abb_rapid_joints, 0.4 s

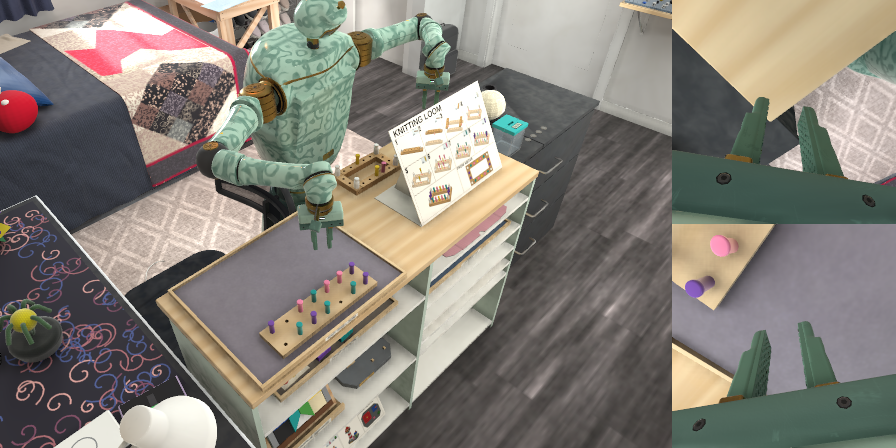R joints 107 70 -91 94 127 -112 -77, 511 -439 89, 3 -1 -100, -68 -73 -1, 26. L joints 99 82 -78 136 137 -120 -145, 358 331 101, -1 0 -100, -86 -50 0, 28. Torso joints 239. Base. Camera 1181 -1167 1050, -48 56 -67, 77 64 -2
T_ROB_R: MoveAbsJ [106.7,70.0,-90.9,93.7,127.1,-112.3,-76.7], vmax, fine, tool0;
T_ROB_R: g_MoveTo 26.1;
T_ROB_L: MoveAbsJ [99.2,81.9,-77.9,136.0,137.0,-119.5,-144.6], vmax, fine, tool0;
T_ROB_L: g_MoveTo 27.7;
Set_torso [238.6];
Set_base [0.0,0.0,0.0];

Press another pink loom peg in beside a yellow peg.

T_ROB_R: MoveAbsJ [103.0,64.2,-86.1,65.8,124.5,-113.5,-102.1], vmax, fine, tool0;
T_ROB_L: MoveAbsJ [99.2,81.8,-77.9,136.0,137.0,-119.6,-144.6], vmax, fine, tool0;
